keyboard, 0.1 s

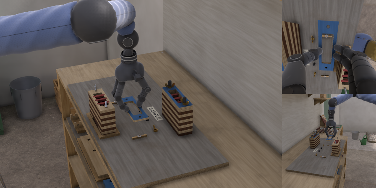R -61 868 1560, 1 100 0, -94 1 -35, 33, tips 0 -32 177, 15 24 178, -15 24 178. Base. Camera 1025, -1 47 88, 100 3 0

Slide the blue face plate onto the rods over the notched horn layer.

> a15 r9 w15 x14
